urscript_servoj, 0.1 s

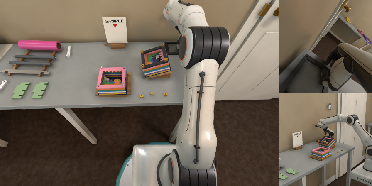R joints 1 37 69 -65 90 71, 735 -145 781, 0 0 -100, 3 -100 0, 9, tips 24 45 154, 25 89 157, 9 62 105, -14 57 94, -30 55 85. Torso joints 273. Base. Head 0 54. Camera 15 156 1330, 58 0 -81, 0 -100 0
servoj([0.0174, 0.6512, 1.2058, -1.1391, 1.5739, 1.2459])
rq_move(238)
set_thumb([0.024, 0.045, 0.154])
set_index([0.025, 0.089, 0.157])
set_middle([0.009, 0.062, 0.105])
set_ring([-0.014, 0.057, 0.094])
set_little([-0.030, 0.055, 0.085])
set_torso([0.273])
set_base([0.000, 0.000, 0.0000])
set_head([-0.0014, 0.9487])

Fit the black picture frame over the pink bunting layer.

servoj([0.0171, 0.6538, 1.2167, -1.1351, 1.5583, 1.2625])
set_thumb([0.024, 0.044, 0.154])
set_index([0.024, 0.089, 0.156])
set_middle([0.009, 0.062, 0.106])
set_little([-0.030, 0.056, 0.084])
